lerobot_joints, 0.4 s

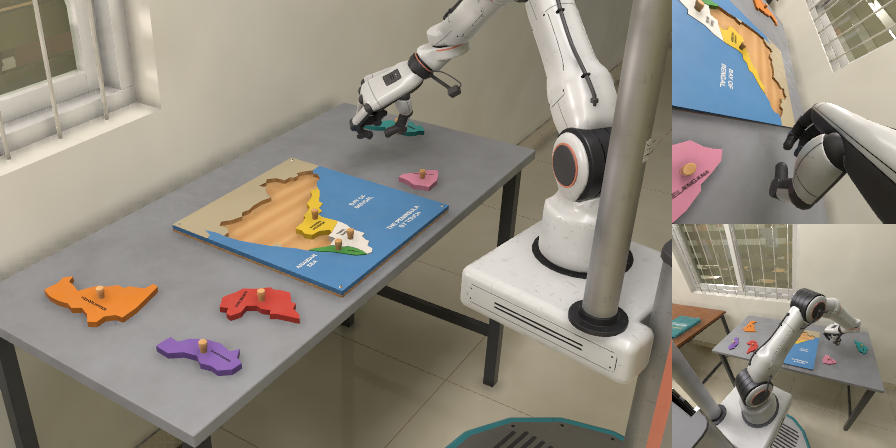R joints 27 38 90 -109 -55 61, 719 -186 83, 31 -14 -94, 48 88 3, 14, tips 24 41 154, 25 91 156, 9 62 105, -14 58 93, -30 55 84. Torso joints 471. Base. Camera -513 1162 870, 62 -61 -49, -70 -71 -1
{"j1.pos": 27.5, "j2.pos": 38.4, "j3.pos": 89.5, "j4.pos": -108.5, "j5.pos": -55.3, "j6.pos": 60.8, "grip.pos": 10, "thumb_x.pos": 24.2, "thumb_y.pos": 41.5, "thumb_z.pos": 154.1, "index_x.pos": 24.9, "index_y.pos": 91.3, "index_z.pos": 156.2, "middle_x.pos": 9.2, "middle_y.pos": 61.9, "middle_z.pos": 104.9, "ring_x.pos": -13.8, "ring_y.pos": 57.6, "ring_z.pos": 93.3, "little_x.pos": -30.4, "little_y.pos": 55.3, "little_z.pos": 84.4, "t1.pos": 470.5, "forward.pos": 0.0, "left.pos": 0.0, "turn_left.pos": 0.0}

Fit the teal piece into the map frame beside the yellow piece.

{"j1.pos": 29.2, "j2.pos": 44.5, "j3.pos": 78.9, "j4.pos": -114.7, "j5.pos": -43.8, "j6.pos": 73.1, "grip.pos": 10, "thumb_x.pos": 24.3, "thumb_y.pos": 41.5, "thumb_z.pos": 154.1, "index_x.pos": 25.1, "index_y.pos": 91.4, "index_z.pos": 156.7, "middle_x.pos": 9.2, "middle_y.pos": 62.0, "middle_z.pos": 105.0, "ring_x.pos": -13.8, "ring_y.pos": 57.6, "ring_z.pos": 93.3, "little_x.pos": -30.3, "little_y.pos": 55.4, "little_z.pos": 84.0, "t1.pos": 470.5, "forward.pos": 0.0, "left.pos": 0.0, "turn_left.pos": 0.0}
